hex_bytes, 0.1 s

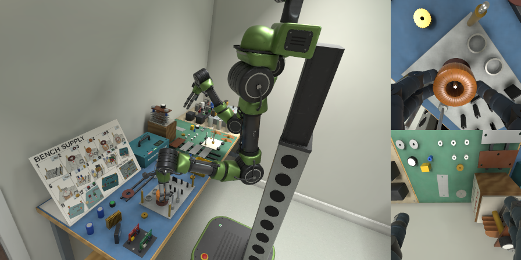R 19 493 1346, -32 93 20, -40 6 -91, 126, tips 0 -75 146, 12 74 147, -12 74 147. L -85 696 715, 0 100 -2, -32 2 95, 49, tips 0 33 145, 12 -32 146, -12 -34 146. Base. Camera 1556, 4 46 89, 100 -9 0

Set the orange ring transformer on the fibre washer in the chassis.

8008008008008008000008008008008008008008008008007FF801840800800800BBA800800800800800800800800800800800800
